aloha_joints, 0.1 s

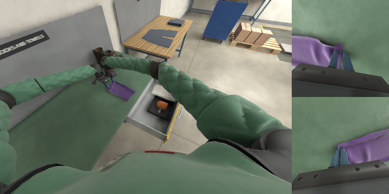R joints 72 -6 -92 46 82 -83 -83, 872 220 214, -14 -3 -99, -68 -72 12, 4. L joints 68 47 -89 90 80 -70 -1, 809 271 214, -2 -14 -99, 70 71 -11, 16. Torso joints 789. Base. Head -8 54. Camera 138 -3 917, 57 -9 -81, -14 -99 1
[1.184, 0.815, -1.554, 1.572, 1.405, -1.218, -0.014, 0.15, 1.250, -0.101, -1.610, 0.809, 1.434, -1.444, -1.453, 0.04, 0.789, 0.000, 0.000, 0.000, -0.140, 0.942]

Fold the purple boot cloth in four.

[1.176, 0.815, -1.552, 1.569, 1.411, -1.209, -0.020, 0.00, 1.244, -0.103, -1.610, 0.798, 1.437, -1.447, -1.460, 0.00, 0.788, 0.000, 0.000, -0.001, -0.141, 0.942]
